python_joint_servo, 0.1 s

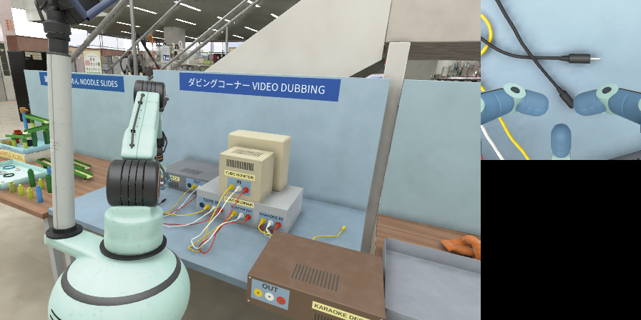R joints -37 48 81 -5 47 6, 455 357 69, -1 -1 -100, 83 56 -2, 25, tips 0 -20 133, 18 10 133, -18 11 132. Torso joints 295. Base. Camera -521 -528 622, 87 41 -29, 43 -90 4
arm.servo_j([-0.644, 0.844, 1.408, -0.088, 0.816, 0.106])
arm.gripper.move(0.025)
arm.move_thumb(0.000, -0.020, 0.133)
arm.move_index(0.018, 0.010, 0.133)
arm.move_middle(-0.018, 0.011, 0.132)
torso.move(0.295)
base.move(0.000, 0.000, 0.000)

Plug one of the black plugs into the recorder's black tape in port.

arm.servo_j([-0.616, 0.933, 1.292, -0.092, 0.834, 0.140])
arm.move_thumb(0.000, -0.021, 0.133)
arm.move_index(0.018, 0.010, 0.132)
arm.move_middle(-0.018, 0.010, 0.133)
